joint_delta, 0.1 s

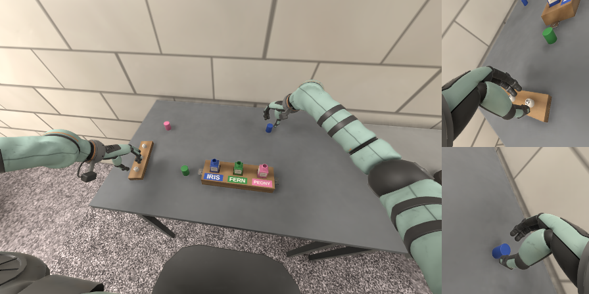R joints 65 32 -40 66 78 -73 20, 652 -119 66, 0 0 -100, 83 56 0, 39, tips 12 13 104, 20 65 105, 6 65 105. L joints 36 107 -59 125 85 -23 16, 386 363 58, 0 0 -100, -87 50 0, 28, tips 13 -19 105, 20 -60 105, 5 -60 106. Torso joints 255. Base. Head 8 45. Camera 132 12 525, 61 10 -78, 14 -99 -1

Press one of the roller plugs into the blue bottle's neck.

R505490505460511520445500t500500500i500500500m500500500 L500501500501500500499501t500500500i500500500m500500500 B500500500
